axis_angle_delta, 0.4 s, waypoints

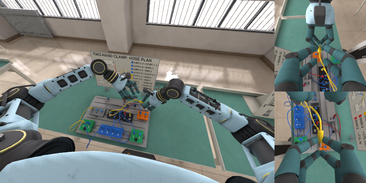R 398 14 273, 5 50 -87, 100 -9 0, 5, tips 19 -10 130, 19 11 130, -19 5 130, -19 -5 130. L 403 82 350, -6 -71 -70, -100 9 0, 14, tips 18 15 131, 19 -15 131, -19 -15 131, -19 15 131. Base. Camera 126 14 766, 58 11 -81, 18 -98 0

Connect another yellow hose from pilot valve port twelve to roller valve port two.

right position: 0.0 0.0 0.0; gripper: 0.0; thumb: 0.0 1.5 -0.7; index: 0.0 -2.8 -1.7; middle: 0.0 -2.4 -1.6; ring: 0.0 2.4 -1.6
left position: -0.1 -2.5 -3.5; rotation: 0.16 0.10 -0.98 2.6; index: 0.0 -0.1 0.0; middle: 0.0 -0.1 0.0; ring: 0.0 0.0 0.0
base: 0.0 0.0 0.0
